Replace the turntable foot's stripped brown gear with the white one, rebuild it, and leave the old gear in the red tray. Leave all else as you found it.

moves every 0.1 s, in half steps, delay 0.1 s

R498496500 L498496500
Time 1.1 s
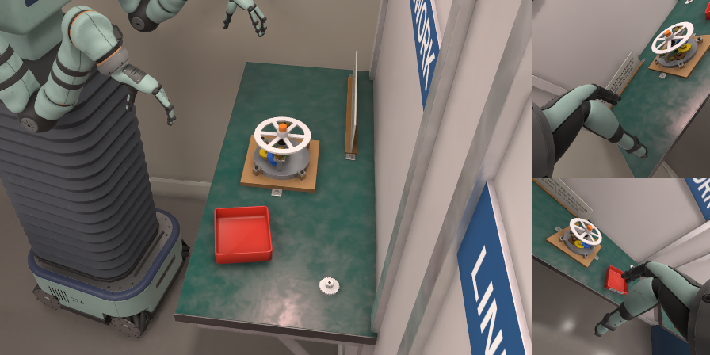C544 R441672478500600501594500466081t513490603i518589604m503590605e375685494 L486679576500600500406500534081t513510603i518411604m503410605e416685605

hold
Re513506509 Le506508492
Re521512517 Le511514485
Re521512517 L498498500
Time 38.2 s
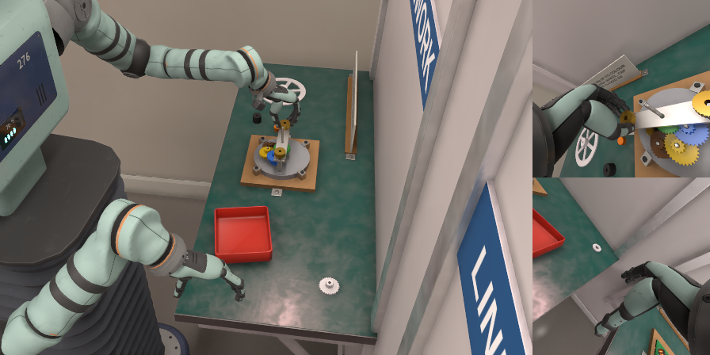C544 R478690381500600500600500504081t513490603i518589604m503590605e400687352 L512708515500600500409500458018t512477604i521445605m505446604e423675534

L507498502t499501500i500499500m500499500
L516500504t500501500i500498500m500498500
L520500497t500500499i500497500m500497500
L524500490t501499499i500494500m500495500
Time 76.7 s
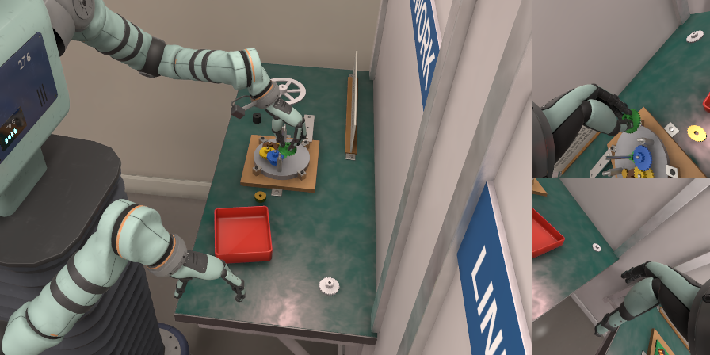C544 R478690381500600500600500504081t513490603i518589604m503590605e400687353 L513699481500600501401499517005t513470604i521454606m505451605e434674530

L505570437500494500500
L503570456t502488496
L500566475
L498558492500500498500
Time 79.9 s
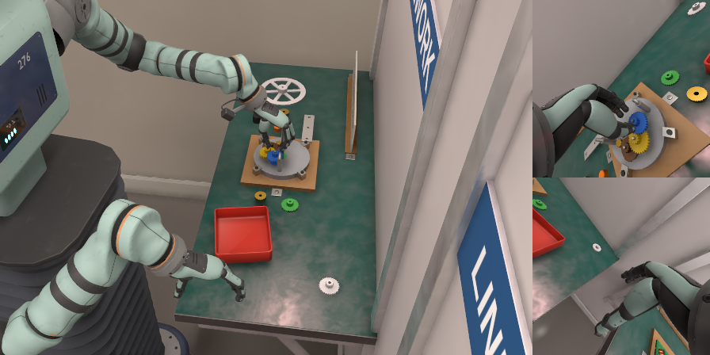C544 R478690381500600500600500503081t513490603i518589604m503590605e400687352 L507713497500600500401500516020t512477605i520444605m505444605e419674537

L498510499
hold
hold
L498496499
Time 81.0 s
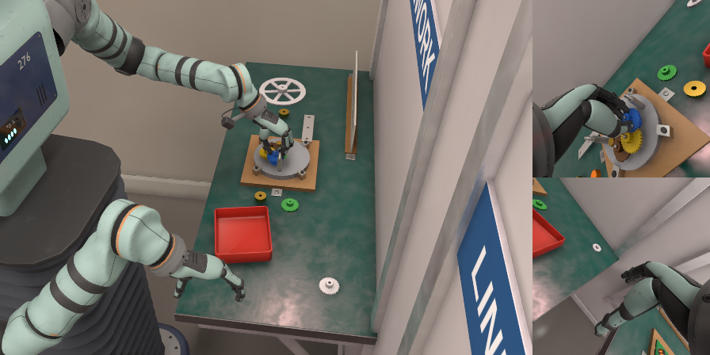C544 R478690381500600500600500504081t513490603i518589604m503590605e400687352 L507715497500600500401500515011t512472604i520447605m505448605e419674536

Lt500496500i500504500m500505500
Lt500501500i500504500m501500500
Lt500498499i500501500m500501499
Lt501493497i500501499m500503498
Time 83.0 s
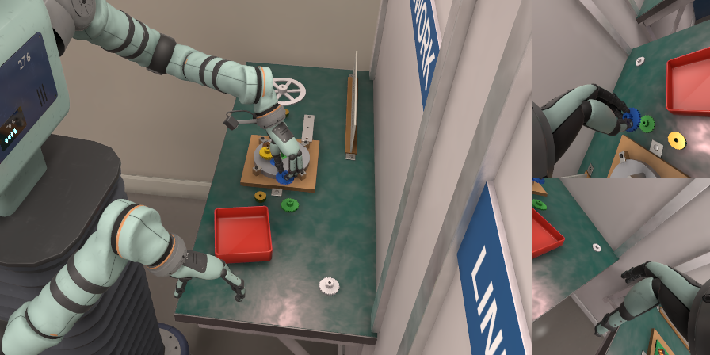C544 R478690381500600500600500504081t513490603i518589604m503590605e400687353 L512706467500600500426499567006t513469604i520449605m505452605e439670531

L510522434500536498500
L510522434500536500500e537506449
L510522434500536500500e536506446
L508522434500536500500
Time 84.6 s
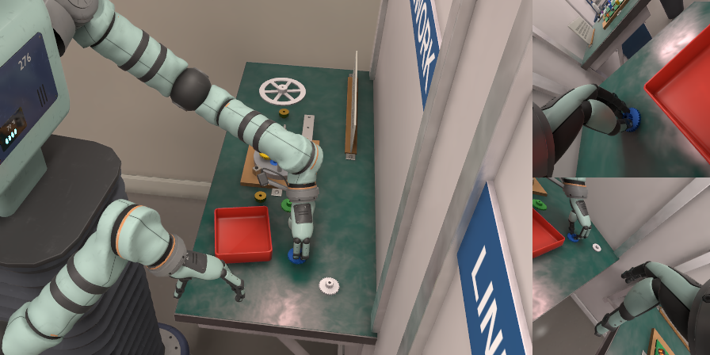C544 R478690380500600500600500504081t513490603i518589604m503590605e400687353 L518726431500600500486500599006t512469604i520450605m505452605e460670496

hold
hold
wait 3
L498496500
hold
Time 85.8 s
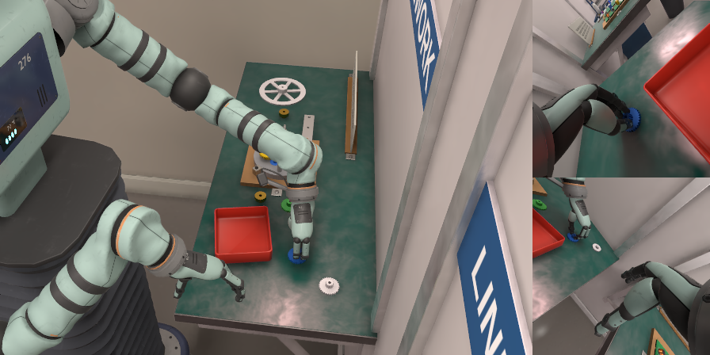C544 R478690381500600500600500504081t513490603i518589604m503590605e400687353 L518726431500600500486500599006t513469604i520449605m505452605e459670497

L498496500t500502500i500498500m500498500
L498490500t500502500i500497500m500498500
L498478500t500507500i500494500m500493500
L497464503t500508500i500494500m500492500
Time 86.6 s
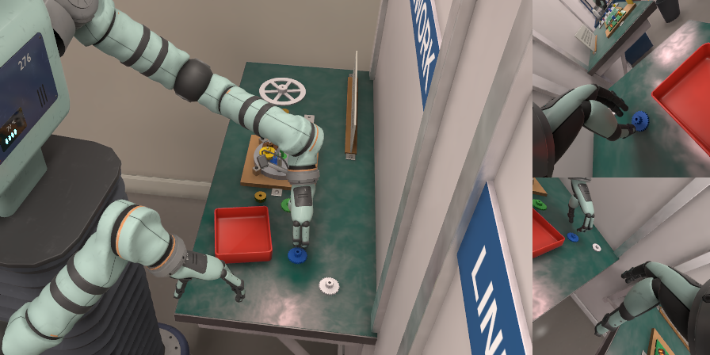C544 R478690380500600500600500504081t513490603i518589604m503590605e400687353 L518714434501600500491500600025t512479604i520442605m505442605e461667503

L478446592500534500500
L475454599500536502500
L476456601500538502500
L476458601500538502500
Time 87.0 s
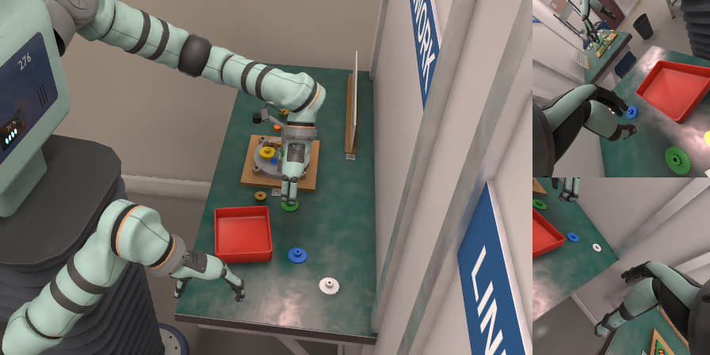C544 R478690381500600500600500504081t513490603i518589604m503590605e400687353 L513702454501600500514500599025t512479604i520442605m505442605e460661518

L476458601500538502500
L476458601500538502500e489462548
L476466601500538502500
L475476599500538502500
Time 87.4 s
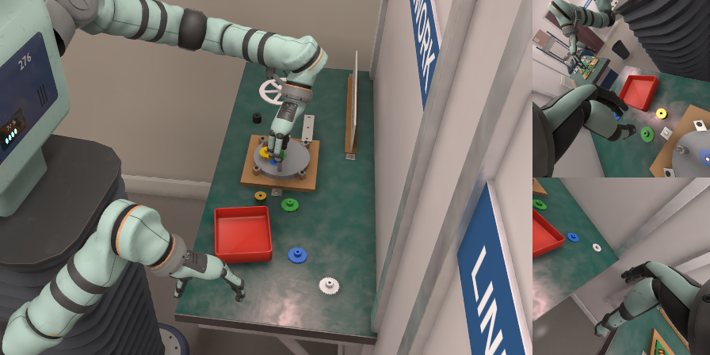C544 R478690381500600500600500504081t513490603i518589604m503590605e400687353 L508693476501600500542500591025t512479604i520442605m505442605e457653531

L476502595500536502500
L479530588500534502500
L484552566502524500500
L489566538502514500500
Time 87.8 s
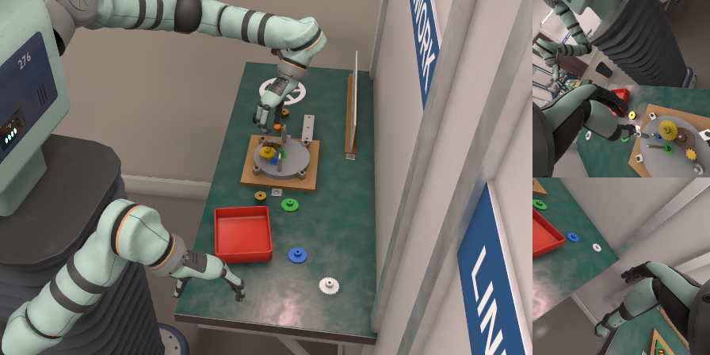C544 R478690381500600500600500504081t513490603i518589604m503590605e400687352 L504694497500600499565500576025t512479604i520442605m505442605e454647538

L494572516
L497570505
L498552499502502500500
L497532497
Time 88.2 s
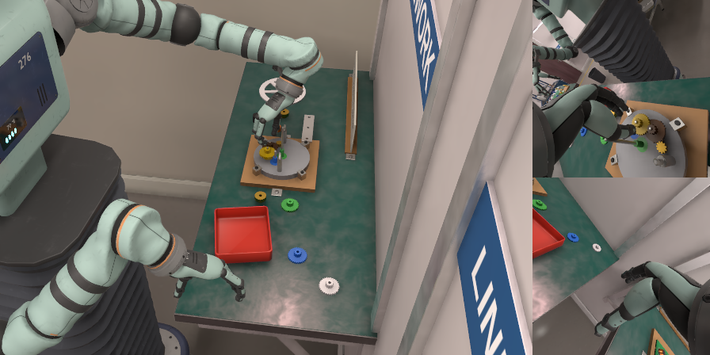C544 R478690381500600500600500504081t513490603i518589604m503590605e400687352 L503710502500600500569500572025t512480604i520442605m505442605e452655535

L498514499
hold
hold
hold
hold
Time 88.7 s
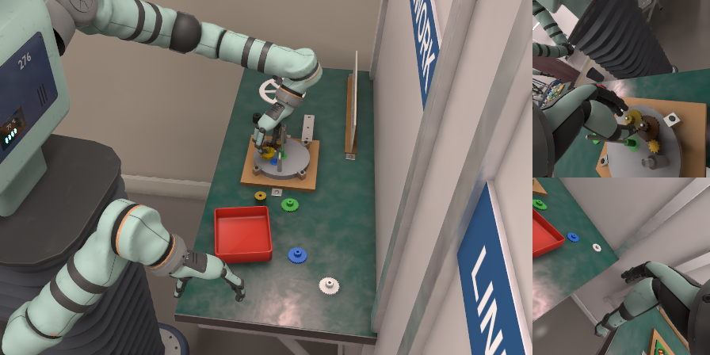C544 R478690381500600500600500504081t513490603i518589604m503590605e400687352 L503714502500600500570500572025t512480604i520442605m505442605e452657533

hold
hold
hold
L497496497
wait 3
L498506499t500494500i500503500m500505500
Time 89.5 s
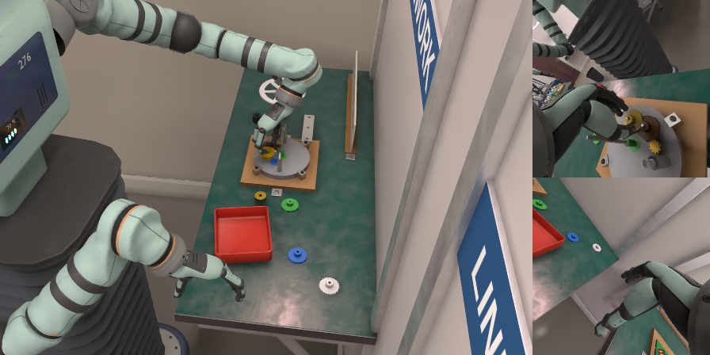C544 R478690381500600500600500504081t513490603i518589604m503590605e400687352 L502714502500600500570500572025t512480604i520442605m505442605e452657533

L497514497500498500500
L497508497i500503500
L497500497500500500500t500496500i500503500m500505500
Lt500496500i500503500m500505500
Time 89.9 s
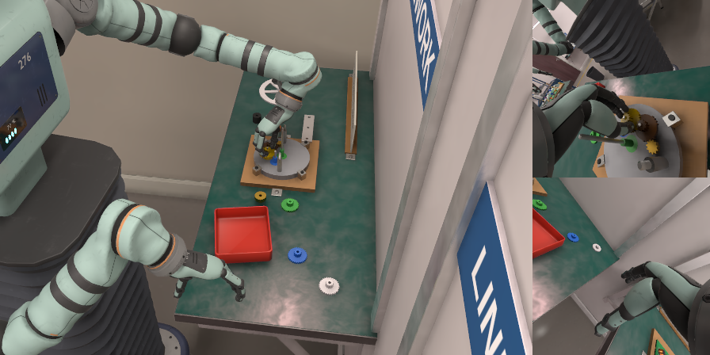C544 R478690381500600500600500504081t513490603i518589604m503590605e400687352 L502717502500600500569500572016t512474604i520445605m505446605e452658532

Lt500496500i500503500
Lt500496500i500503500m500505500
Lt500501500i500503500m500505500
L498496499i500504501m500503500
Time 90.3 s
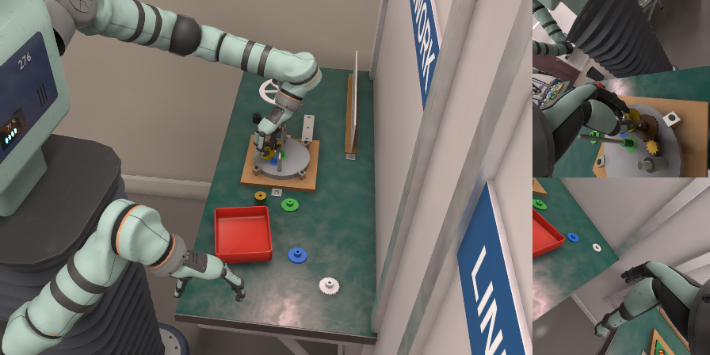C544 R478690381500600500600500504081t513490603i518589604m503590605e400687352 L502717502500600500569500572009t512472605i520448605m505451606e452658532

Lm500499500
Li500505500
L498494499i500507500
L498484499t500497499i500503499m500502499
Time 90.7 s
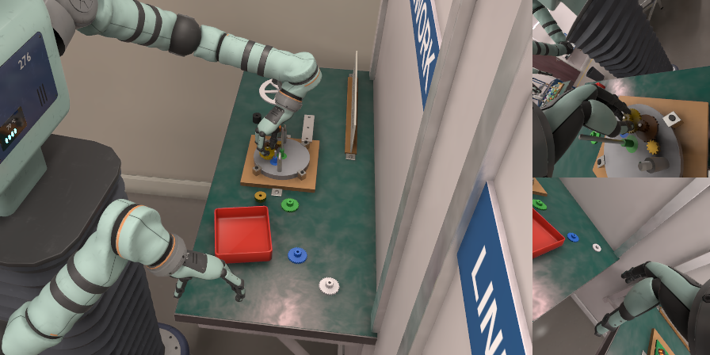C544 R478690381500600500600500504081t513490603i518589604m503590605e400687352 L502717502500600500569500572009t512474605i520452606m505451606e452658532

L498472499t501492498i499503498m500504498e500496506
L498450499
L500428498i499503498
L501418489500494500500t501493498i499504499m500503499
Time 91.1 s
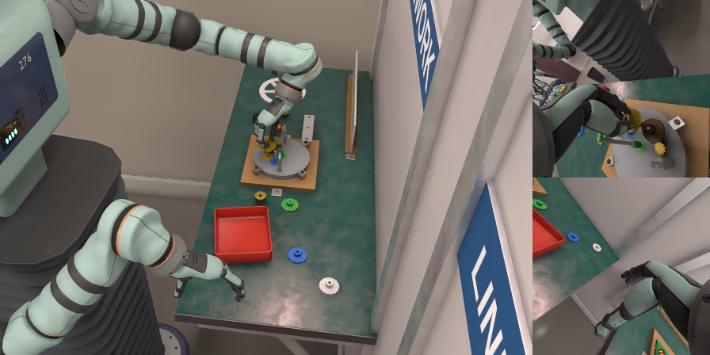C544 R478690381500600500600500504081t513490603i518589604m503590605e400687353 L502709501500600500569500572007t512472604i520452605m505453605e452656534

L502420477500484500500t501492498i499505499m500504499
L506438466498474500500t501490497i499506498
L512462456498466500500t501489497m500505498
L513484451500464500500t501488496i498507497m500506497
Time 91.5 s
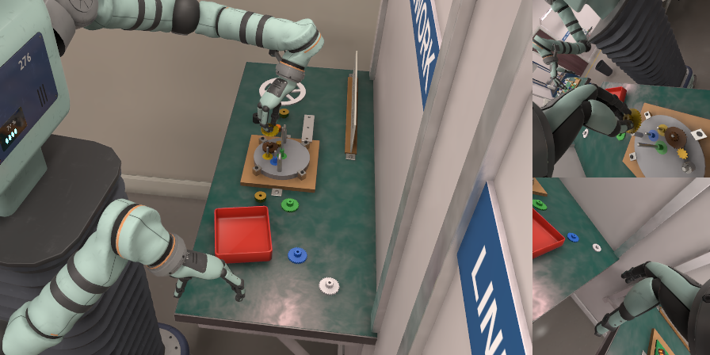C544 R478690381500600500600500504081t513490603i518589604m503590605e400687353 L504694496500600500558500582006t512471604i520453606m505453605e453649539

L513500451500462500500
L513512451498462500500
L511518452498464499500
L511522452500464498500
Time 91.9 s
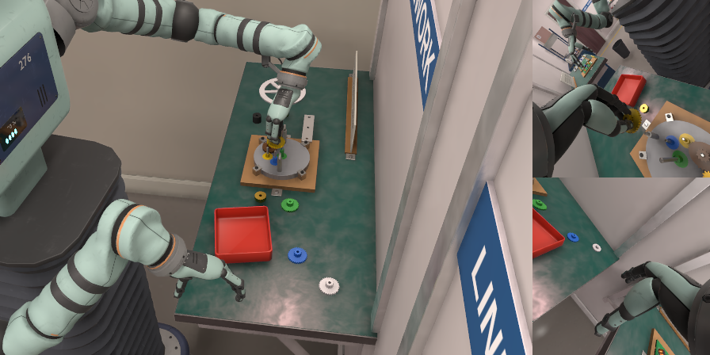C544 R478690381500600500600500504081t513490603i518589604m503590605e400687353 L508696484500600500529500596006t512471604i520453605m506453605e452654536

L511524452500462498500e492536477
L510526450500462498500
L511528452500464498500
L511528452500464500500
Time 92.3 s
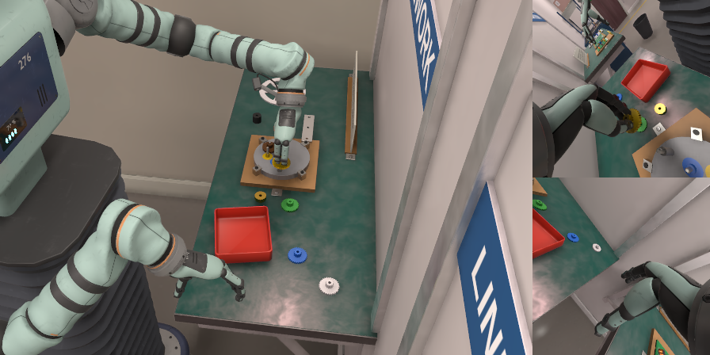C544 R478690381500600500600500504081t513490603i518589604m503590605e400687353 L510702475500600500504500600006t512471604i520453605m506453605e451659533

L511528452500464500500
L511528452500464498500
L511530452500462498500
L511530452500462498500
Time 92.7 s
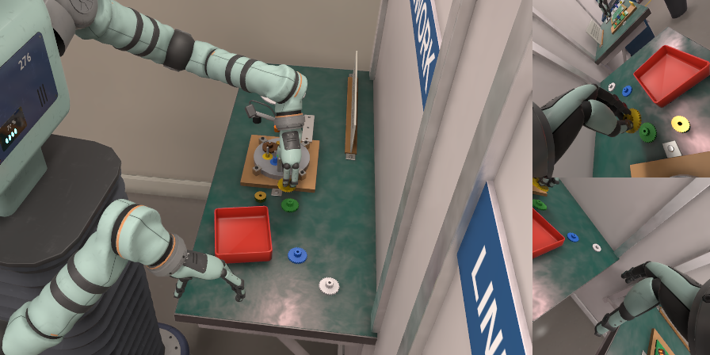C544 R478690381500600500600500504081t513490603i518589604m503590605e400687353 L514710463500600500472500596006t512471604i520453605m506453605e449667525

L511528452500464498500
L511528452500464500500
L511530454500464500500
L509528463501470498500
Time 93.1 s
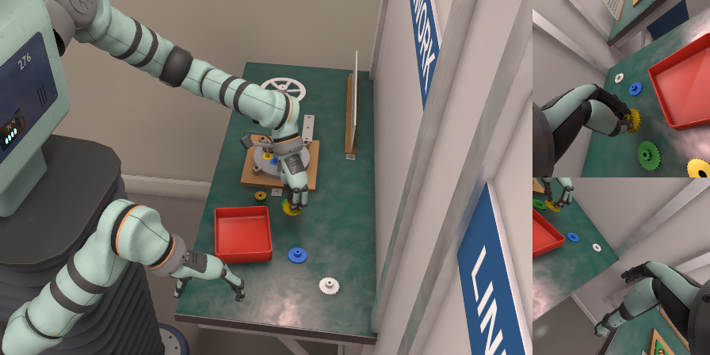C544 R478690381500600500600500503081t513490603i518589604m503590605e400687353 L517717452499600499447500585006t512471604i520453605m506453605e449672517

L505528472501480498500
L500526485500490500500
L497524497t502490497i499505498e492512484
L498520500t502492498i499504499m499504498
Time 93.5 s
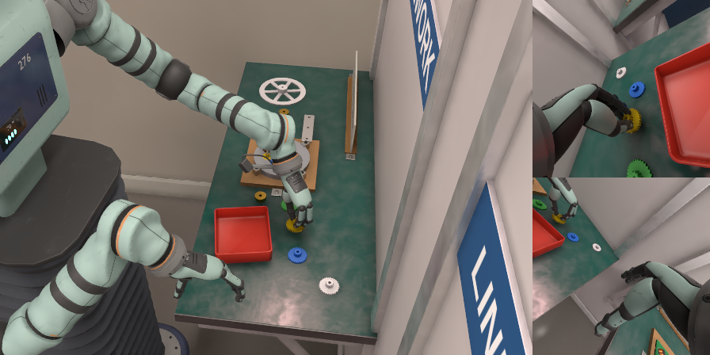C544 R478690380500600500600500504081t513490603i518589604m503590605e400687353 L518722448499600500439500579006t512471604i520453605m506453605e448675513

L498514500
L498508500
Li499505498
hold
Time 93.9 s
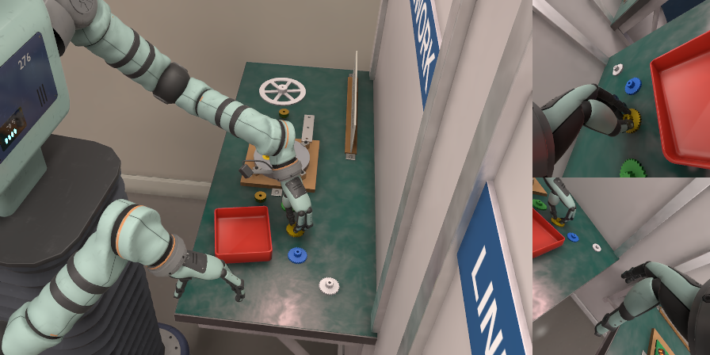C544 R478690381500600500600500504081t513490603i518589604m503590605e400687353 L518726448500600500439500579006t513471604i520452606m505453605e447676511

hold
Lt500496499i500502499m500502499
L498496500500498500500t500499500i500500501m500500501
Lt500501500i500499500m500499500
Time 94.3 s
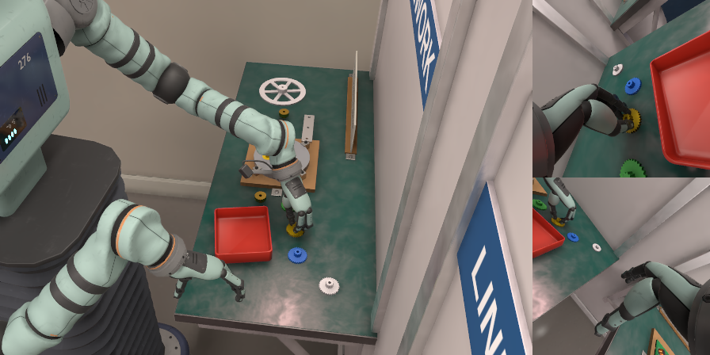C544 R478690381500600500600500504081t513490603i518589604m503590605e400687352 L518726448500600500439500579006t513472605i520452606m505453605e447676511

Lt500502500i499498500m500498500
L498496499500502498500t500502499i499498499m500498499
L498492499t500503500i500497500m500497500
L498480500t500505500i500493500m500493500
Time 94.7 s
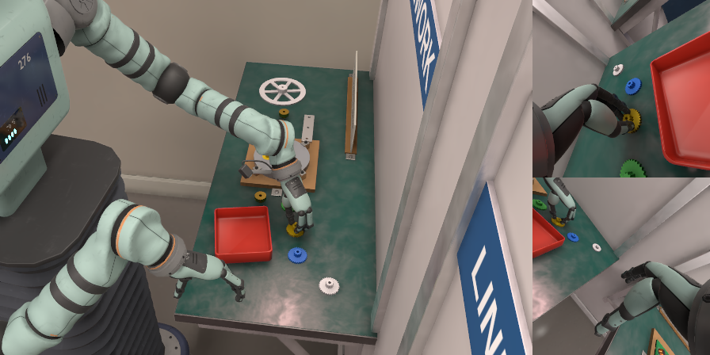C544 R478690381500600500600500504081t513490603i518589604m503590605e400687353 L518725448500600500439501579011t513474604i520450606m505451605e446677511

L497466505500498500500t500503500i500494500
L495458520500492500500i500496500m501496500
L489452538500484500500
L483448562500474500500
